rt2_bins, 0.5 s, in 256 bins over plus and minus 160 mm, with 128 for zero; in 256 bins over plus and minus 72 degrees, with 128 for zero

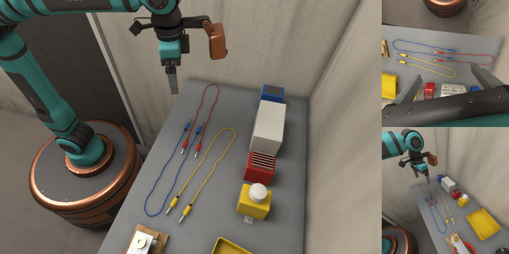R 610 -137 301, 0 0 -100, 0 100 0, 110. Camera 673 -633 702, -4 61 -79, 100 0 -5

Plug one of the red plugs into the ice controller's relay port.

0 130 127 109 128 121 110 141
